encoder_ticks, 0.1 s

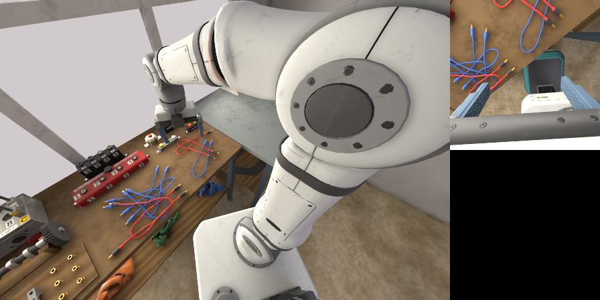R joints -28 -3 114 0 69 28, 391 179 296, 0 0 -100, 0 -100 0, 110. Torso joints 495. Base. Head -14 51. Camera -2 131 671, 61 -16 -77, -25 -97 0
1724,2014,3345,2048,2833,2372,110,495,0,0,2048,1885,2625

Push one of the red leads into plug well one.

1723,2015,3345,2048,2833,2373,110,495,12,0,2093,1885,2625
